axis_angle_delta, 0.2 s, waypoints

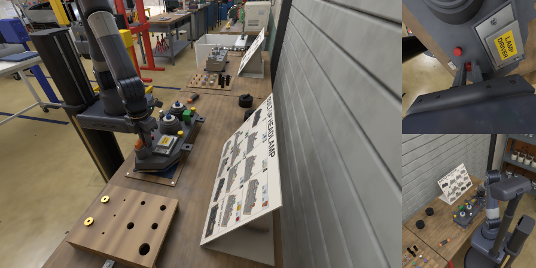R 308 -223 945, 0 0 -100, 96 -28 1, 15. Base. Camera 649 -701 1417, -20 76 -63, 97 23 -3

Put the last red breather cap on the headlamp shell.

position: 0.0 0.1 0.2; gripper: 0.0
base: 0.0 0.0 0.0
